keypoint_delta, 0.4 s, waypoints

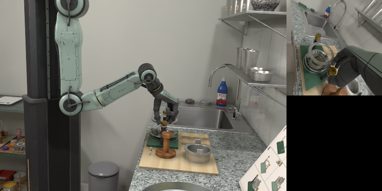R 117 412 1345, 0 100 2, 83 -1 56, 38, tips 20 28 149, 30 85 150, 9 85 150, -13 49 79. Base. Camera 1466, 1 22 98, 100 -5 0

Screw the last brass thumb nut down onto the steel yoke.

R501500500529501478470500523t500500500i500500500m500500500r500500500
